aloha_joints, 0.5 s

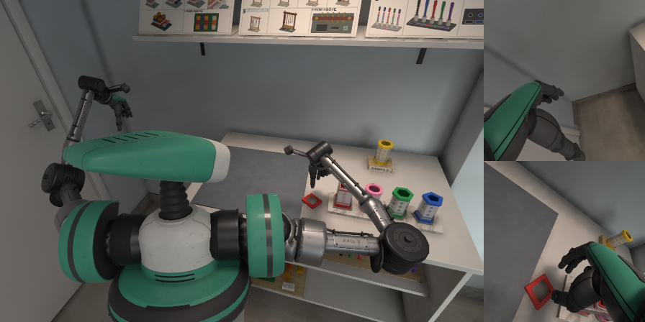R joints 127 105 -97 131 66 -79 52, 454 -420 108, -1 1 -100, 90 -43 -1, 39, tips 15 20 125, 24 74 126, 6 74 125, -10 40 66, -21 39 60. L joints 105 43 -42 73 58 -98 15, 669 328 286, 0 0 -100, -100 0 0, 96, tips 15 12 123, 21 -106 124, 4 -106 125, -13 -107 122, -28 -104 102. Torso joints 115. Base. Camera -325 -173 784, 81 2 -59, -1 -100 -5
[1.836, 0.753, -0.733, 1.273, 1.012, -1.704, 0.270, 1.00, 0.015, 0.012, 0.123, 0.021, -0.106, 0.124, 0.004, -0.106, 0.125, -0.013, -0.107, 0.122, -0.028, -0.104, 0.102, 2.225, 1.824, -1.701, 2.287, 1.145, -1.381, 0.914, 0.40, 0.015, 0.020, 0.125, 0.024, 0.074, 0.126, 0.006, 0.074, 0.125, -0.010, 0.040, 0.066, -0.021, 0.039, 0.060, 0.115, 0.000, 0.000, 0.000]

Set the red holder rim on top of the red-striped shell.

[1.836, 0.754, -0.733, 1.274, 1.012, -1.704, 0.271, 1.00, 0.015, 0.012, 0.123, 0.021, -0.106, 0.124, 0.004, -0.106, 0.125, -0.013, -0.107, 0.122, -0.028, -0.104, 0.102, 2.121, 1.732, -1.770, 2.308, 0.980, -1.500, 1.375, 0.73, 0.015, 0.004, 0.125, 0.023, 0.090, 0.126, 0.006, 0.089, 0.125, -0.010, 0.040, 0.066, -0.021, 0.039, 0.060, 0.115, 0.000, 0.000, 0.000]
